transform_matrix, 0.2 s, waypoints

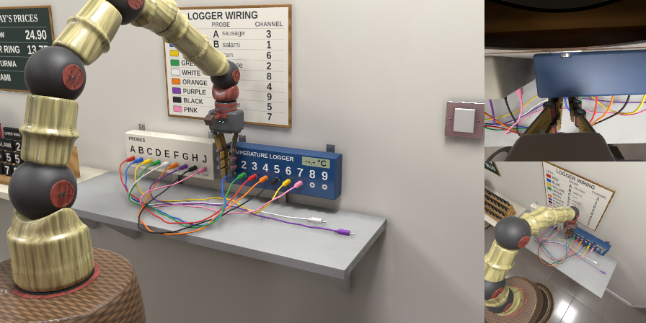R 627 -65 97, 0 1 -100, -1 -100 -1, 11. Base. Camera -636 -837 549, 83 48 -28, 49 -87 -3
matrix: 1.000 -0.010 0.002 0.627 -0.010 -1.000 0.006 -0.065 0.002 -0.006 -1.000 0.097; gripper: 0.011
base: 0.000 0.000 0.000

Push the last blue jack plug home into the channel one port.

matrix: 1.000 -0.010 0.017 0.639 -0.010 -1.000 0.005 -0.066 0.017 -0.005 -1.000 0.099; gripper: 0.000
